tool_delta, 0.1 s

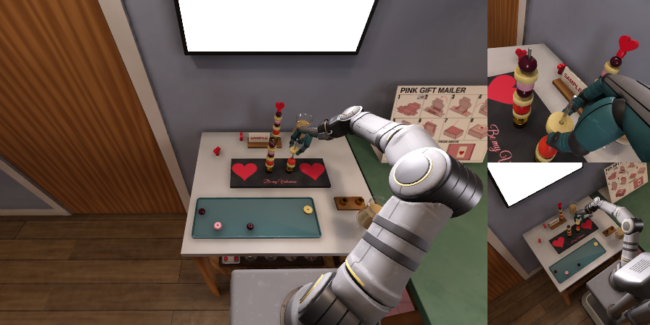R 181 555 537, -37 91 -20, -47 0 89, 15, tips 13 20 105, 13 58 106, 6 37 58. Base. Head -1 50. Camera 697, 0 76 65, 100 0 0

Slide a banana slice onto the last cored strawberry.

R488500527500500500486t500504499i501496499m500500500 B500500500
